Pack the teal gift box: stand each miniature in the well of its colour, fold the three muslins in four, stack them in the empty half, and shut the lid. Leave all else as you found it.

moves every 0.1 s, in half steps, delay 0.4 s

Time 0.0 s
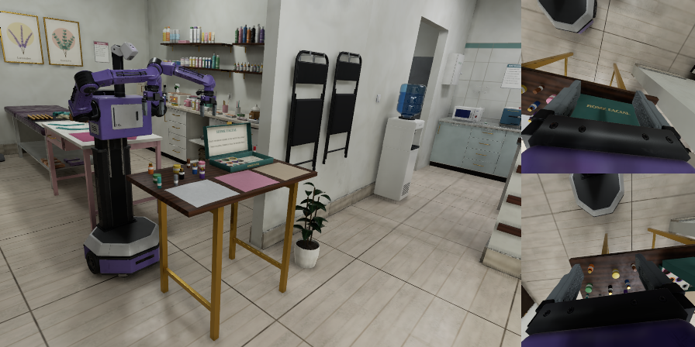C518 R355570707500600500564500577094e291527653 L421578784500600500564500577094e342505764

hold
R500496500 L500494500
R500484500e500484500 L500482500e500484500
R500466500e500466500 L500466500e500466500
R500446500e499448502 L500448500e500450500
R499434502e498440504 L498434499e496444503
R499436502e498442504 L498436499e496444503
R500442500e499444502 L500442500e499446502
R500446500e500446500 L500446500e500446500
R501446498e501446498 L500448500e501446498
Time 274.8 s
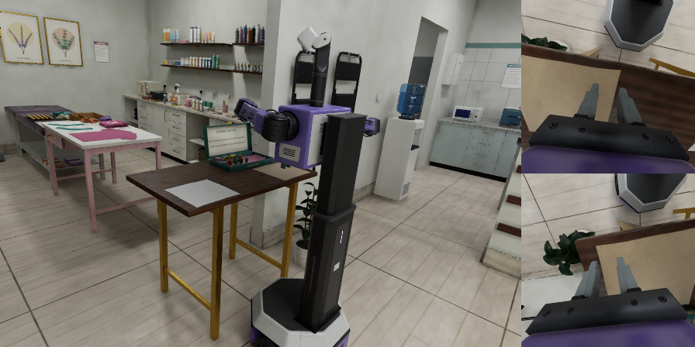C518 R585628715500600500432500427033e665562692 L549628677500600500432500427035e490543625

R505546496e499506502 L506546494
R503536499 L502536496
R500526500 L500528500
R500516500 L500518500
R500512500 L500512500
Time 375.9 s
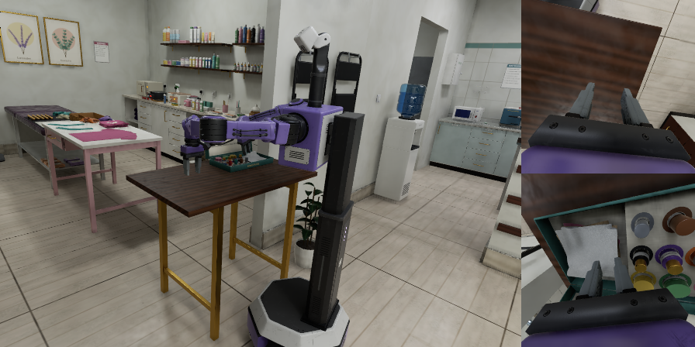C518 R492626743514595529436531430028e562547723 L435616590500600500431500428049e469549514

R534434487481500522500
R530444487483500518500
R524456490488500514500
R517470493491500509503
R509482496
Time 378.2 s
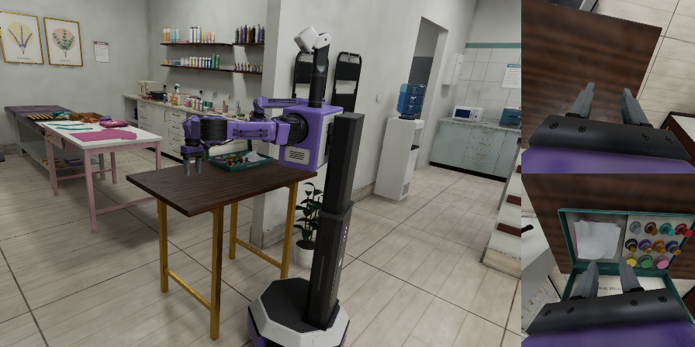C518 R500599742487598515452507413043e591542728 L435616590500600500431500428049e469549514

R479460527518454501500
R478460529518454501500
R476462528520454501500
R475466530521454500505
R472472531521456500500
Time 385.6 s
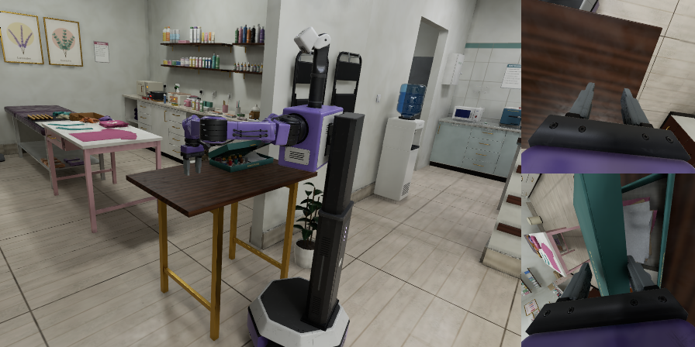C518 R504611744451575545555566449063e612552726 L435616590500600500431500428049e469549514

R506536494
R506528494503500504500
hold
R501508498
hold
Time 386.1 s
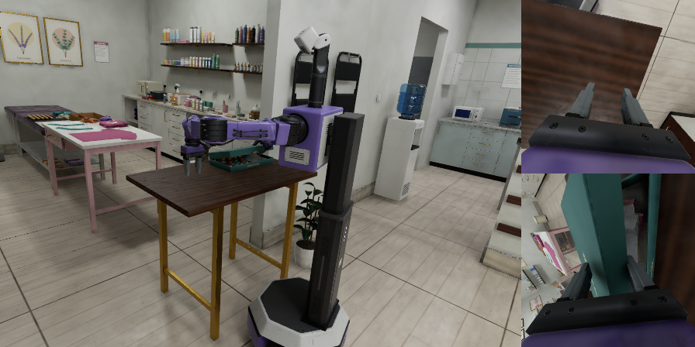C518 R507621742449571548553570452063e614554725 L435616590500600500431500428049e469549514

hold
hold
R503504499
R505510496
R508514493
R509516491
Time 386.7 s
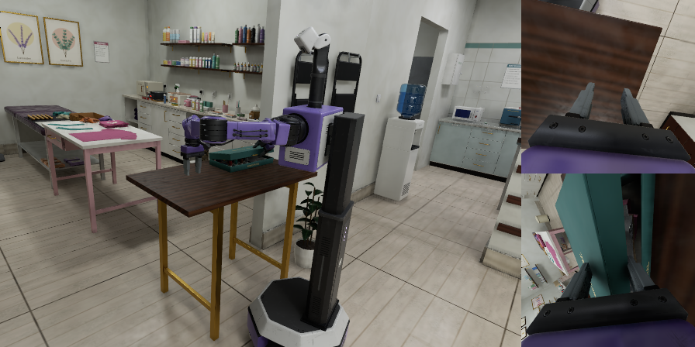C518 R507624741448570548552571452063e613555725 L435616590500600500431500428049e469549514

R510514490
R513510489
R514506487
R514504487
R514502487
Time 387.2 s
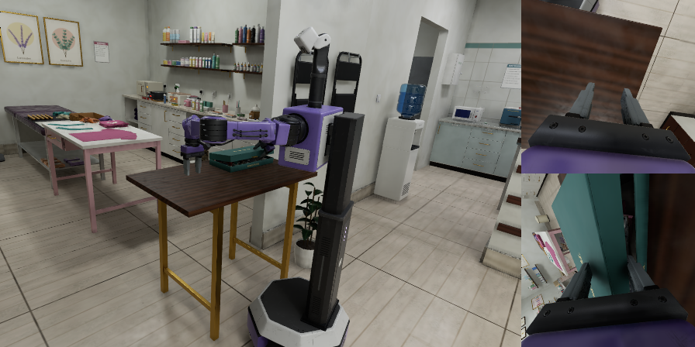C518 R508626740448570548552571453063e614555725 L435616590500600500431500428049e469549514

R514504487
R513506489
R513508489
R509510491
R507514495
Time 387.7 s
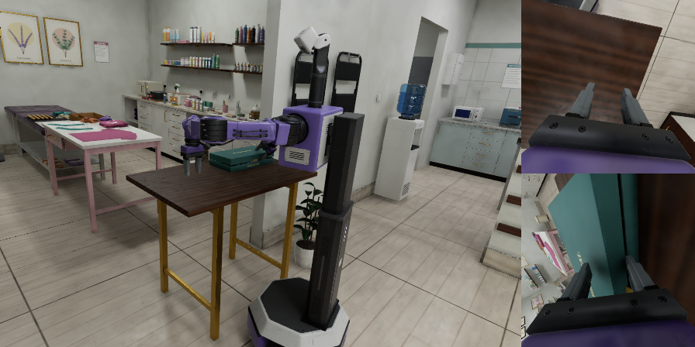C518 R511627737448570548552571453063e615555725 L435616590500600500431500428049e469549514

R504512497
hold
hold
hold
R501502498
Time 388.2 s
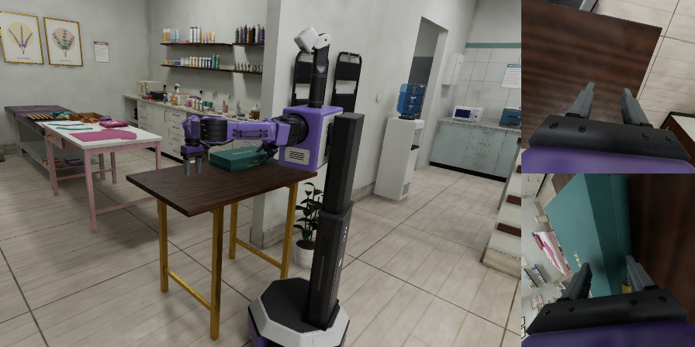C518 R513629736448570548552571453063e617556724 L435616590500600500431500428049e469549514

R500504500
R500508500
R500508500
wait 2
R500504500
hold
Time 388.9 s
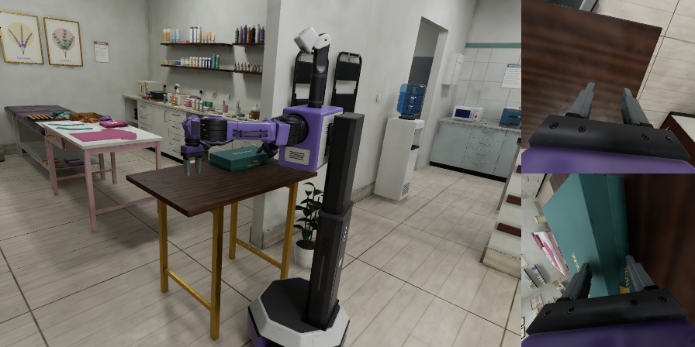C518 R513630736448570548552571452063e616556724 L435616590500600500431500428049e469549514

hold
R505496496497500496500 L500500500500500500507
R509486491496500495508 L500500500500500500512
R515470485494500494500
R519454481493500492510 L500500500500500500506
R523446478491500491500e534494487
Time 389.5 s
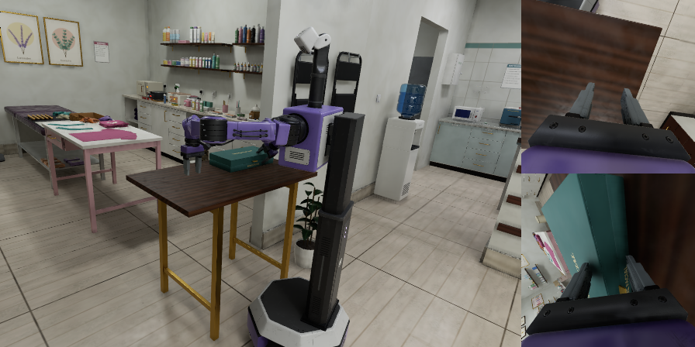C518 R513631736447570548552572453063e616556724 L435616590500600500431500428053e469549514

R524444481489500487505e529492488 L500500500500500500505
R524442481484500483500e524492488
R527438480478500477504e519492494 L500500500500500500506
R528430477476500473500
R531428476472500471505 L500500500500500500505
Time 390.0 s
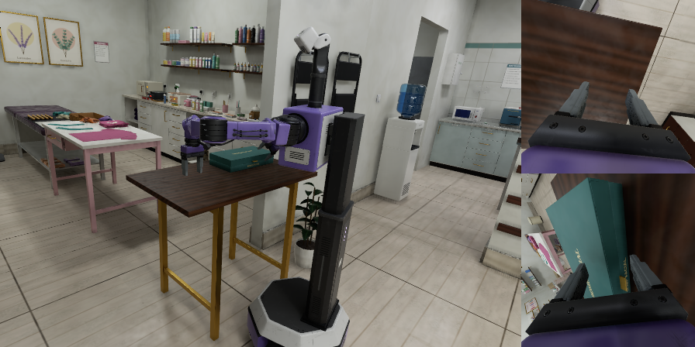C518 R517623732451575545555567450081e621556722 L435616590500600500431500428072e469549514

R532426474473498470500
R529426475472498471503 L500500500500500500506
R526432477476498473500
R521442482478500477500 L500500500500500500505
R518456487484500483500
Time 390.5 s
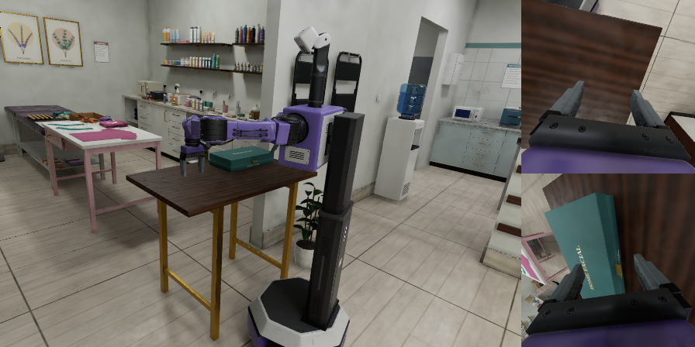C518 R522610728465588533564548441090e625554720 L435616590500600500431500428083e469549514

R514468491489502487500
R507482495
R504490497497500496500
R500498500
hold
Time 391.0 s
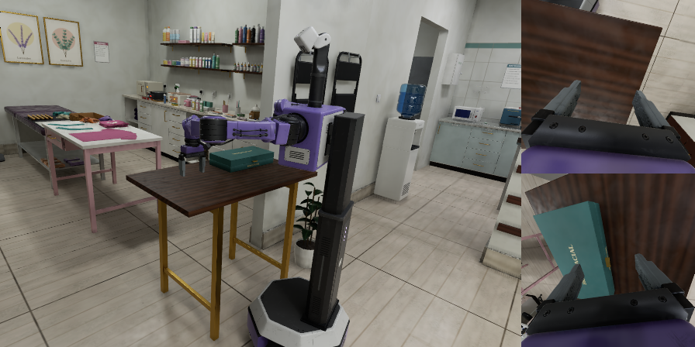C518 R527598724480596518571527435093e622552722 L435616590500600500431500428094e469549514

hold
R500500500
hold
hold
hold
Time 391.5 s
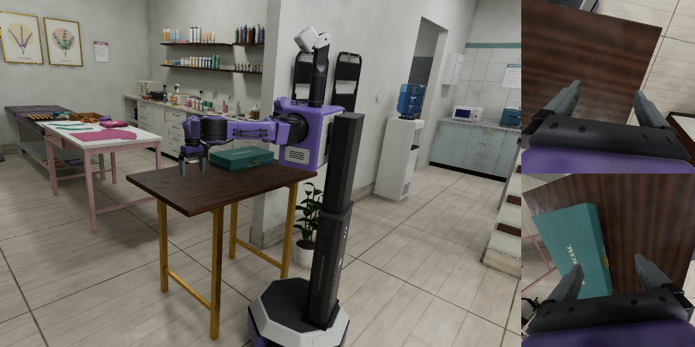C518 R528596724482597516572524435093e621552722 L435616590500600500431500428094e469549514

hold
hold
hold
hold
hold
